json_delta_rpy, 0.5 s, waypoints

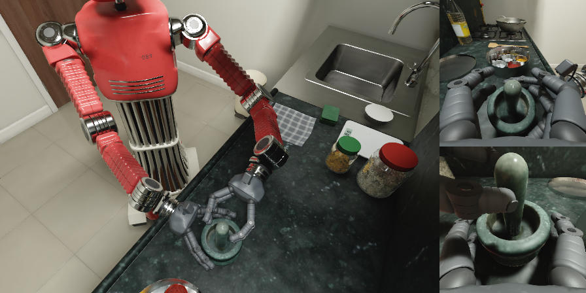R 753 210 35, 54 77 -35, 82 -57 0, 126, tips 18 -74 146, 18 74 147, -18 74 147, -18 -74 146. L 760 212 130, 64 -70 -31, -73 -68 0, 61, tips 18 39 147, 18 -39 147, -18 -39 147, -18 39 147. Camera 999 145 721, -64 15 -76, 19 98 3

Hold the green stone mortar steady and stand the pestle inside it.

{"right": {"position": {"x": -29.3, "y": -45.0, "z": 20.0}, "thumb": {"thumb_x": 0.0, "thumb_y": 0.1, "thumb_z": 0.0}, "index": {"index_x": 0.0, "index_y": -0.6, "index_z": 0.2}, "middle": {"middle_x": 0.0, "middle_y": 0.5, "middle_z": -0.2}, "ring": {"ring_x": 0.0, "ring_y": 0.2, "ring_z": 0.1}}, "left": {"position": {"x": -43.3, "y": 39.3, "z": 30.0}, "thumb": {"thumb_x": 0.0, "thumb_y": -0.5, "thumb_z": 0.0}, "index": {"index_x": 0.0, "index_y": -0.4, "index_z": 0.0}, "middle": {"middle_x": 0.0, "middle_y": 0.3, "middle_z": 0.0}, "ring": {"ring_x": 0.0, "ring_y": -0.3, "ring_z": 0.0}}}
